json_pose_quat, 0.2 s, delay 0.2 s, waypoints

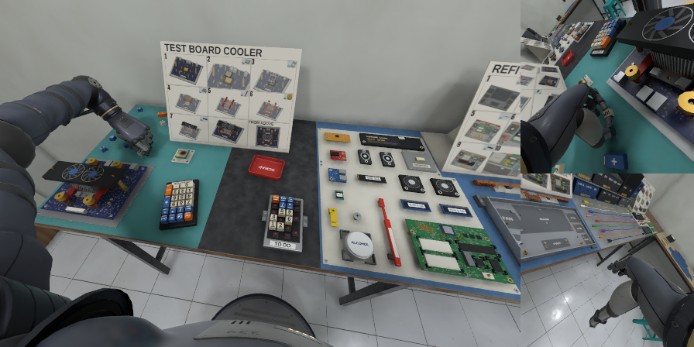R 109 -700 1007, 0 0 -100, 53 -85 0, 96, tips 15 -12 123, 21 106 124, 4 106 125, -13 107 122, -28 104 102. L 529 478 849, 1 0 -100, 29 96 0, 5, tips 18 -32 106, 18 -60 108, 6 -44 70, -10 -40 62, -21 -39 56. Base. Camera 124 12 1336, 61 10 -78, 16 -99 0
{"right": {"position": [0.109, -0.700, 1.007], "rotation": [0.000, -0.961, -0.275, 0.000], "gripper": 0.096, "thumb": [0.015, -0.012, 0.123], "index": [0.021, 0.106, 0.124], "middle": [0.004, 0.106, 0.125], "ring": [-0.013, 0.107, 0.122], "little": [-0.028, 0.104, 0.102]}, "left": {"position": [0.529, 0.478, 0.849], "rotation": [0.003, 0.147, 0.989, 0.000], "gripper": 0.005, "thumb": [0.018, -0.032, 0.106], "index": [0.018, -0.060, 0.108], "middle": [0.006, -0.044, 0.070], "ring": [-0.010, -0.040, 0.062], "little": [-0.021, -0.039, 0.056]}, "base": [0.000, 0.000, 0.000]}

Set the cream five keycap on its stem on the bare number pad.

{"right": {"rotation": [0.000, -0.961, -0.278, 0.000]}, "left": {"position": [0.525, 0.466, 0.888], "rotation": [-0.002, 0.147, 0.989, 0.003], "gripper": 0.000, "thumb": [0.018, -0.035, 0.105], "index": [0.018, -0.057, 0.106], "middle": [0.007, -0.044, 0.065], "ring": [-0.010, -0.040, 0.059], "little": [-0.021, -0.039, 0.054]}}
